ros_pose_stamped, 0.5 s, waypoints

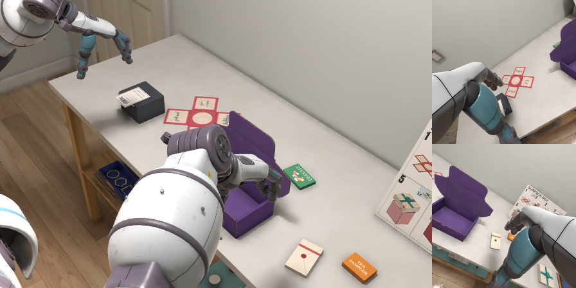R 581 -380 285, 0 0 -100, 100 0 0, 119, tips 21 -14 152, 30 130 154, 6 130 155. L 594 233 319, 0 0 -100, -100 0 0, 119, tips 21 14 152, 30 -130 154, 6 -130 154. Base. Camera 118 -897 1034, 47 61 -64, 80 -61 0
right_pose: {position: {x: 0.5808, y: -0.3803, z: 0.2849}, orientation: {x: 0.707, y: 0.707, z: -0.001, w: 0.000}}
right_gripper: {position: 0.1190}
right_thumb: {thumb_x: 0.0213, thumb_y: -0.0135, thumb_z: 0.1519}
right_index: {index_x: 0.0300, index_y: 0.1296, index_z: 0.1536}
right_middle: {middle_x: 0.0057, middle_y: 0.1303, middle_z: 0.1545}
left_pose: {position: {x: 0.5938, y: 0.2330, z: 0.3193}, orientation: {x: -0.706, y: 0.708, z: 0.000, w: 0.000}}
left_gripper: {position: 0.1190}
left_thumb: {thumb_x: 0.0215, thumb_y: 0.0136, thumb_z: 0.1519}
left_index: {index_x: 0.0299, index_y: -0.1296, index_z: 0.1536}
left_middle: {middle_x: 0.0058, middle_y: -0.1301, middle_z: 0.1545}
base: {forward: 0.0000, left: 0.0000, turn_left: 0.000}

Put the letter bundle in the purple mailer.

right_pose: {position: {x: 0.5806, y: -0.3798, z: 0.2852}, orientation: {x: 0.707, y: 0.707, z: 0.000, w: 0.000}}
left_pose: {position: {x: 0.5936, y: 0.2335, z: 0.3194}, orientation: {x: -0.706, y: 0.708, z: 0.001, w: 0.000}}
base: {forward: 0.0127, left: -0.0844, turn_left: 0.132}
